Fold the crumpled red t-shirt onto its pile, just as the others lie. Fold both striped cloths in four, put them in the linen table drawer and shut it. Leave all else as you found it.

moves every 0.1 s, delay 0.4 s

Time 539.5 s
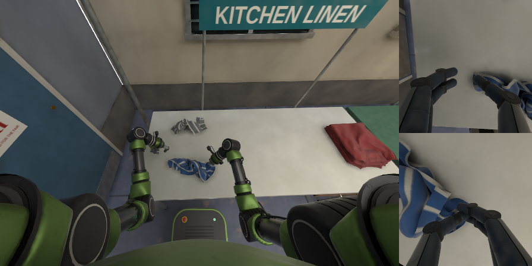C556 R520711339485595528572490569000t500501639i512494641m488503644e553659250 L436700351500599511600500503030t500524646i512477646m488477646e439658262 E500555

R500500499498504500500t500469505i500536508m500519501
R499500499497506500500t500466504i500540507m500520500
R499500499496508500500t500480501m500513499
R498500499495511500500t500493500i500511499
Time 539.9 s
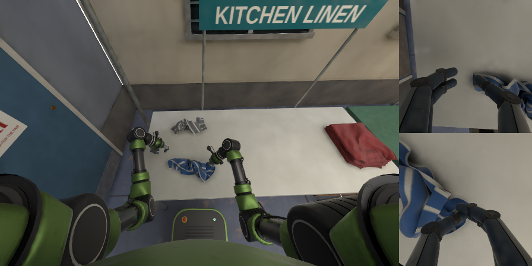C556 R520711339485595528572490569000t500499639i512492641m488510647e553659250 L436700351500599511600500503030t500524646i512477646m488477646e439658262 E500555

R498500499495512499500t500499501i500503499m500502499
R497500499494513499500t500501501i500500499
R497500499494514499500m500499500
R498500499494514499500t500502500
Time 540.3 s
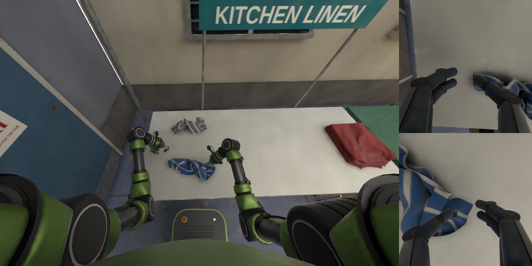C556 R520711339487596526575492565046t500466644i512530649m488530648e553659250 L436700351500599511600500503030t500524646i512477646m488477646e439658262 E500555

R498500499494514499500t500501500i500499499
R498500499494513499500
R498500498494513500500t500501501
R498501498494514500500
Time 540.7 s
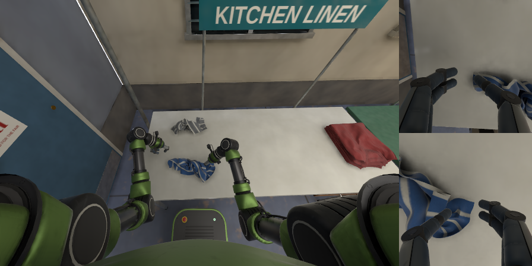C556 R519711339491597522584495555049t500466645i512532648m488532647e553659251 L436700351500599511600500503030t500524646i512477646m488477646e439658262 E500555

R498501498494514499500
R498501499494514499500t500501500
R498500499494513499500
R498500499495512500500
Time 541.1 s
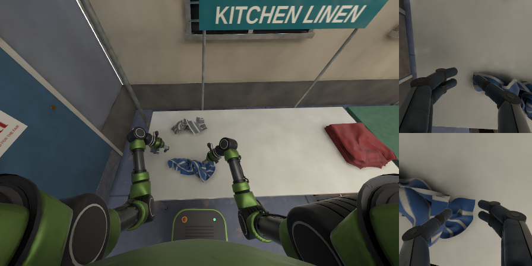C556 R519711339495599516591498542047t500467645i512531647m488531647e553659252 L436700351500599511600500503030t500524646i512477646m488477646e439658262 E500555

R498500499496510500500
R499500499497507500500
hold
R500499499499502500500
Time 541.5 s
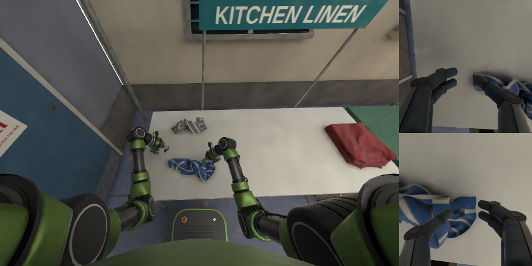C556 R518712339498600510596499528046t500468645i512531647m488531647e553659253 L436700351500599511600500503030t500524646i512477646m488477646e439658262 E500555

hold
hold
hold
R500501499500499499500t500503500i500497500m500497500
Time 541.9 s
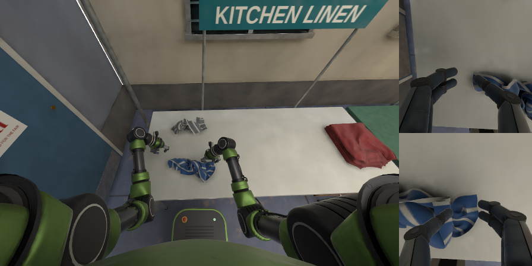C556 R518712338499600506598500519046t500468645i512531647m488531647e552659254 L436700351500599511600500503030t500524646i512477646m488477646e439658262 E500555

R500502499499496499500t500505499i500496499m500495499
R500505498499493498500t500502500i500497500m500498500
R500508498499489498500t500505499i500495499m500495499
R499511496498486497500t500499500i500500501m500501500
R499512496498484497500i500501500m500501500
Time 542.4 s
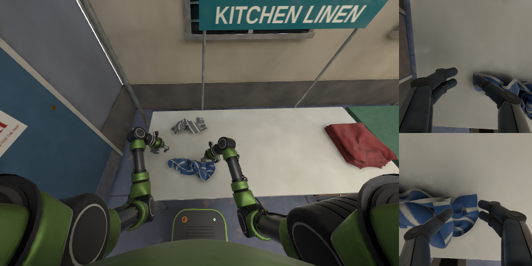C556 R518712338499600505598500518045t500469645i512531647m488530647e552659254 L436700351500599511600500503030t500524646i512477646m488477646e439658262 E500555

R499513496498485497500t500498501
R499514497498487498500i500501500
R499514497498491499500
R500514498499494499500
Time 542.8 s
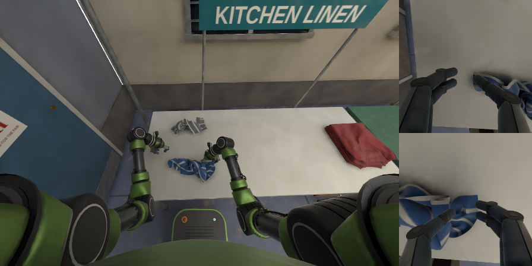C556 R517714338501600504596498528036t500473645i512526646m488526646e552659256 L436700351500599511600500503030t500524646i512477646m488477646e439658262 E500555

R500512499
R500511499
R500508499
R501506499
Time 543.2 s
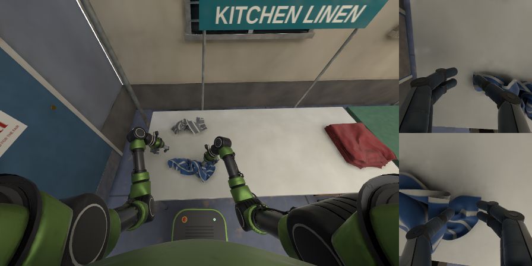C556 R517719337503600502591496542040t500471646i512528646m488528647e551658259 L436700351500599511600500503030t500524646i512477646m488477646e439658262 E500555

hold
hold
hold
Rt500503500i500496500m500496500
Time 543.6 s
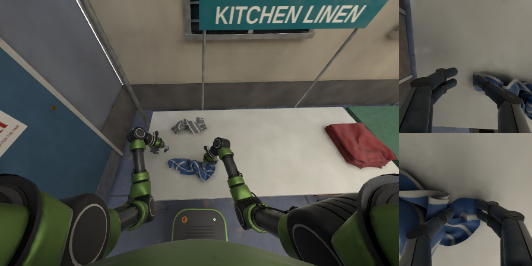C556 R517722337503600502589496544040t500471645i512528647m488528647e551658260 L436700351500599511600500503030t500524646i512477646m488477646e439658262 E500555

R501504499t500504500i500495500m500495500
Ri500495500m500495500
Ri500495500m500495500
Rt500504500i500495500m500495500
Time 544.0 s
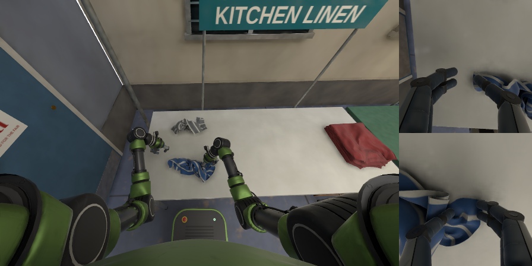C555 R517723337503600502589497545039t500471645i512528647m488528647e551658261 L436700352500599511600500503030t500524646i512477646m488477646e439658262 E500555

Ri500495500m500495500
Rt500499500i500495500m500495500
Ri500495500m500495500
Ri500495500m500495500
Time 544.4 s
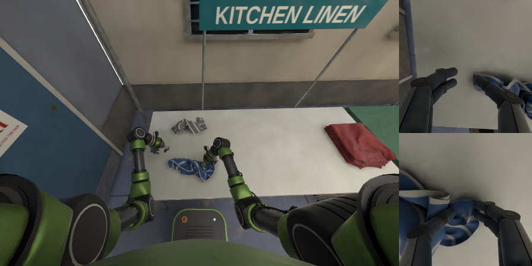C555 R517723337503600502589497545032t500473645i512522647m488522647e551658261 L436700352500599511600500503030t500524646i512477646m488477646e440658262 E500555

Ri500495500m500495500
Rt500498501i500495500m500495500
Ri500495500m500495500
Ri500495500m500495500
Ri500495500m500495500
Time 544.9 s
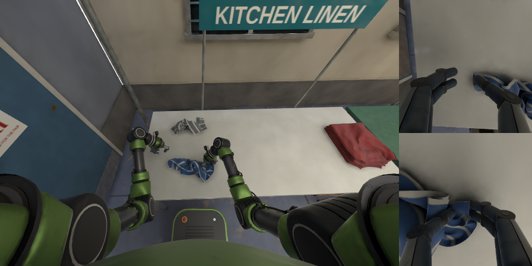C556 R517723337503600502589497545025t500473645i512516646m488515646e550658261 L436700352500599511600500503030t500524646i512477646m488477646e439658262 E500555

Ri500495500m500495500
Ri500495500m500496500
Ri500495500m500496500
Ri500495500m500496500
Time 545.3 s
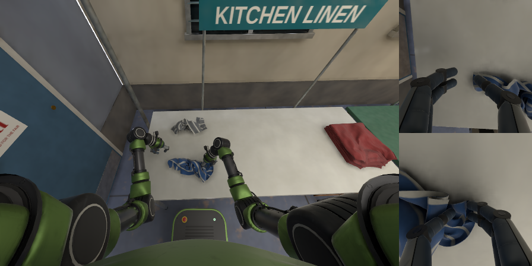C556 R517723338503600502589496545020t500473645i512510646m488510646e550658261 L436700352500599511600500503030t500524646i512477646m488477646e439658262 E500555

Ri500496500m500496500
Rt500505499i500496498m500497498
Rt500518494i500487493m500488493
Rt500530488i500479488m500480488
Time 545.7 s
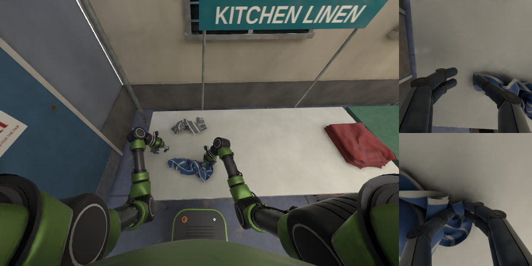C556 R517723338503600502589496545015t500473645i512504646m488505646e550658261 L436700352500599511600500503030t500524646i512477646m488477646e439658262 E500555

Rt500530486i500478486m500481488
Rt500525488i500480488m500482490
hold
hold
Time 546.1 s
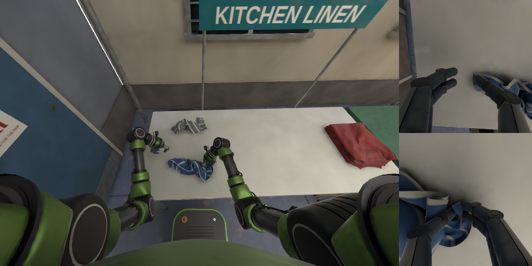C556 R517723337503600502589496544006t500476644i512501645m488499644e550658260 L436700351500599511600500503030t500524646i512477646m488477646e439658262 E500555

Rt500525488 Lt500501500m500499500
R501500498501500500500 L500498499t500509500i500491500m500491500
R502498499501500501500 L500497499502500501500t500515500i500485500m500485500
R502495499502500502500 L500495499503500501500
R503490500504500503500 L501494499505500500500
R503484501506500504500m500482489 L502491498507500500500
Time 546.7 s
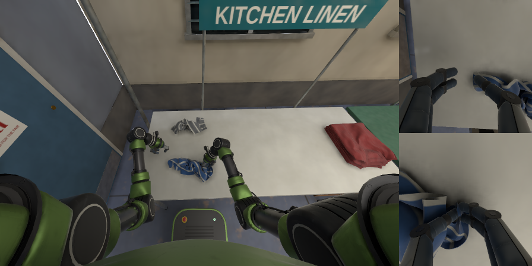C556 R517723337503600502590496544000t500482642i512496643m488496643e551658260 L436700351500599511600500503031t500525646i512477646m488477647e439658262 E500555

R503479502508500505500 L502489497509501500500
R503473504510500505500 L504486495511504500500
R504466508513499505500 L506484494512507499500
R505459511515499505500 L509482492514510498500
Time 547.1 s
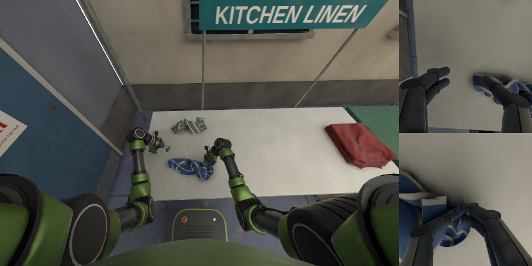C556 R517721337501600505590497544000t500482642i512496643m488496643e551658259 L436699351500599514600500503058t500538646i512463646m488463647e440658261 E500555

R506454514517499506500 L511480491515512498500
R506451515519499506500 L512480489516513498500
R506450516520500506500 L512479489516514498500
R506449516520500505500 L512479489517514498500
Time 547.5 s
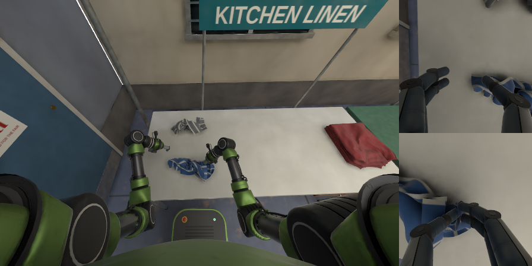C556 R518713340496599516590497544000t500482642i512496643m488496643e552659254 L437694351501597525600499499059t500539646i512462646m488462646e441659256 E500555

R506448516520499505500 L512480489516514497500
R506447518520499504500 L513482490516514497500
R506445519519498504500 L514484491515513496500
R505444520518498503500 L515488492513512496500
